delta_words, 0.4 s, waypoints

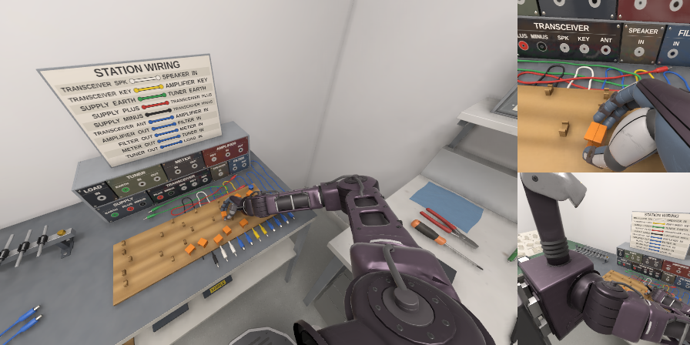R -131 565 388, -59 79 -17, -28 0 96, 28, tips 12 19 105, 20 59 106, 5 60 106, -9 33 55, -18 33 50. Base. Head -28 42. Camera 1448, 0 67 74, 100 0 0

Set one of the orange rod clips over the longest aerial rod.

R down 5 tipaway 0 close 24t500506499i500492499m500494499r500500500l501500500 B500500500 E501500
